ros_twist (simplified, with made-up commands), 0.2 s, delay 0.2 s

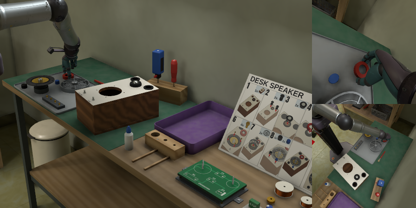R 627 302 20, 0 0 -100, 36 93 0, 58, tips 15 9 125, 24 83 126, 6 82 125, -10 40 66, -21 39 60. Base. Camera -424 -1495 821, 62 66 -43, 73 -68 1

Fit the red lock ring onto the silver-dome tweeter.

twist: {linear: {x: 0.000, y: 0.000, z: 0.000}, angular: {x: 0.00, y: 0.00, z: 0.00}}
gripper: {position: 0.051}
thumb: {thumb_x: 0.000, thumb_y: -0.015, thumb_z: 0.000}
index: {index_x: 0.000, index_y: -0.012, index_z: 0.000}
middle: {middle_x: 0.000, middle_y: 0.009, middle_z: 0.000}
ring: {ring_x: 0.000, ring_y: 0.000, ring_z: 0.000}
little: {little_x: 0.000, little_y: 0.000, little_z: 0.000}
cmd_vel: {linear: {x: 0.000, y: 0.000}, angular: {z: 0.00}}
